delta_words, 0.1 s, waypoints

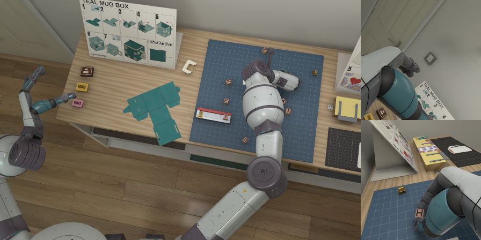R 381 1448 580, 36 81 46, 79 0 -61, 7, tips 21 39 153, 23 78 154, 9 54 92. L -491 1024 409, 59 30 75, 78 5 -63, 119, tips 21 13 152, 30 -130 154, 6 -130 154. Base. Camera 1483, -7 96 26, 100 8 0

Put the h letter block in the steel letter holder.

R right 0 close 7t501512497i502489497m500500494 L right 0 B500500500
